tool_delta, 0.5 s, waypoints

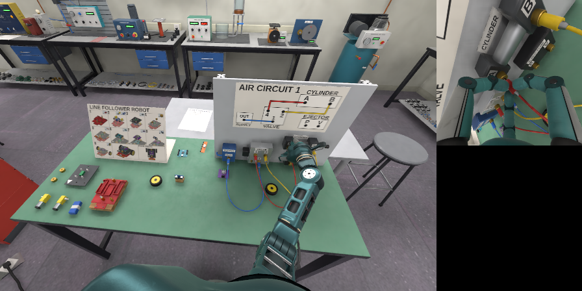R 332 600 543, 7 67 74, -6 74 -67, 11, tips 0 -10 136, 13 8 137, -14 8 136. Base. Head 41 46. Camera 772, 0 72 70, 100 0 0

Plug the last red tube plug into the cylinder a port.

R500494505500500500489t500500500i486497490m514497490 B500500500
